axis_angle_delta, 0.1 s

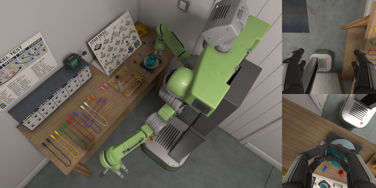R 448 -267 83, 1 0 -100, -45 89 0, 0, tips 18 -7 143, 18 5 142, -18 14 146, -18 -14 146. L 151 566 152, 1 -1 -100, 100 0 1, 126, tips 18 74 147, 18 -74 147, -18 -74 147, -18 74 147. Base. Camera -26 639 1309, 26 -39 -88, -79 -62 4

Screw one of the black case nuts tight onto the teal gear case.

right position: 0.0 0.0 0.1; rotation: 0.63 0.30 0.72 0.7; gripper: 2.2; thumb: 0.0 -1.4 0.3; index: 0.0 1.6 0.5; middle: 0.0 0.5 0.1; ring: 0.0 -0.5 0.1
left position: 0.0 0.0 0.0
base: 0.0 0.0 0.0
